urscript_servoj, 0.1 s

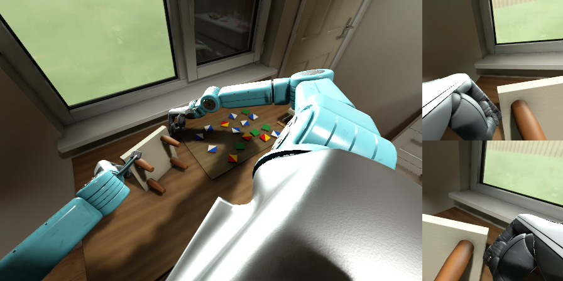R joints 18 79 -32 103 79 -25 39, 491 -381 924, 15 52 -84, 98 -21 4, 0, tips 21 44 80, 18 46 124, 6 44 74. L joints 68 -4 -89 84 15 -71 119, 498 -175 922, 15 -52 -84, -98 -21 -4, 0, tips 21 -44 80, 17 -46 124, 6 -43 74. Torso joints 328. Base. Head -57 47. Camera 104 -68 1384, 37 -58 -73, -84 -54 0
servoj([0.3208, 1.3762, -0.5532, 1.7947, 1.3870, -0.4302, 0.6738]) # right
rq_move(255) # right
set_thumb([0.021, 0.044, 0.080]) # right
set_index([0.018, 0.046, 0.124]) # right
set_middle([0.006, 0.044, 0.074]) # right
servoj([1.1951, -0.0619, -1.5509, 1.4606, 0.2595, -1.2371, 2.0690]) # left
rq_move(255) # left
set_thumb([0.021, -0.044, 0.080]) # left
set_index([0.017, -0.046, 0.124]) # left
set_middle([0.006, -0.043, 0.074]) # left
set_torso([0.328])
set_base([0.000, 0.000, 0.0000])
set_head([-1.0032, 0.8127])

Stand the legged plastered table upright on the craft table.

servoj([0.3578, 1.2816, -0.5613, 1.7405, 1.3642, -0.4210, 0.6253]) # right
set_thumb([0.021, 0.044, 0.081]) # right
set_index([0.019, 0.041, 0.122]) # right
servoj([1.2005, -0.0949, -1.5830, 1.3732, 0.2154, -1.1558, 2.0878]) # left
set_thumb([0.022, -0.045, 0.081]) # left
set_index([0.017, -0.044, 0.123]) # left
set_base([0.000, 0.000, -0.0002])
